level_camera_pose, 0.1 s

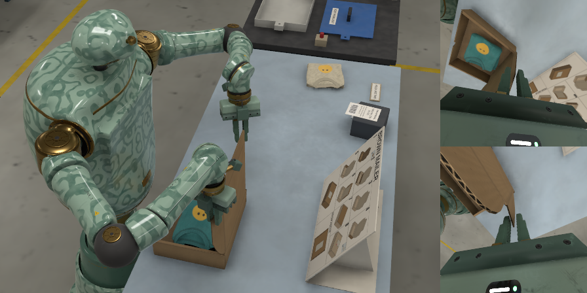R -30 1118 992, 3 100 4, 85 0 -53, 14. L 47 1120 1312, 4 98 -21, 98 0 19, 14. Base. Camera 1366, -1 66 75, 100 1 0
R492780498503600504585500447014 L512780578504598479598500519014 B500500500

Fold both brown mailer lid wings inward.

R493779498503600504585500447010 L511780578504598479598500520010
